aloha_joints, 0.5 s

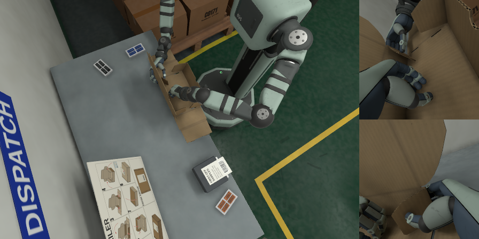R joints 77 35 43 91 -44 6 -19, 524 -34 45, 3 97 -26, 100 -4 0, 28, tips 13 23 103, 17 65 105, 4 63 105, -11 62 102. L joints 72 41 93 99 46 5 -108, 479 73 16, 1 -1 -100, -38 92 -1, 16, tips 13 -26 105, 18 -55 105, 4 -54 105, -10 -55 102. Torso joints 721. Base. Camera 691 459 977, -16 -26 -95, -89 45 3
[1.253, 0.723, 1.627, 1.728, 0.803, 0.094, -1.886, 0.20, 0.013, -0.026, 0.105, 0.018, -0.055, 0.105, 0.004, -0.054, 0.105, -0.010, -0.055, 0.102, 1.346, 0.619, 0.747, 1.580, -0.760, 0.109, -0.331, 0.35, 0.013, 0.023, 0.103, 0.017, 0.065, 0.105, 0.004, 0.063, 0.105, -0.011, 0.062, 0.102, 0.721, 0.000, 0.000, 0.000]

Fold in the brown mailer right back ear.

[1.230, 0.729, 1.616, 1.712, 0.785, 0.092, -1.910, 0.41, 0.009, -0.009, 0.106, 0.018, -0.055, 0.105, 0.004, -0.055, 0.105, -0.010, -0.056, 0.102, 1.374, 0.664, 0.722, 1.585, -0.753, 0.070, -0.322, 0.62, 0.012, 0.010, 0.104, 0.017, 0.075, 0.105, 0.004, 0.071, 0.105, -0.011, 0.070, 0.102, 0.720, 0.000, 0.000, 0.000]
